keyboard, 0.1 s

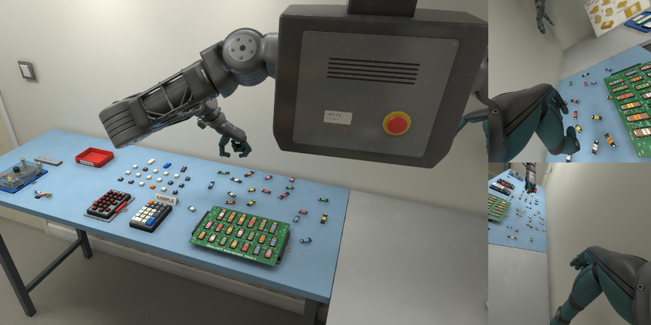R 693 496 941, 1 100 1, -60 0 80, 96, tips 15 -12 123, 21 106 124, 4 106 125, -13 107 122. L -26 626 1063, -1 100 0, -100 -1 0, 16, tips 17 -25 106, 17 -69 108, 6 -44 74, -10 -40 66. Base. Camera 803, 1 52 85, 100 -1 0

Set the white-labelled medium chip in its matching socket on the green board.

L> f11 w1 q3
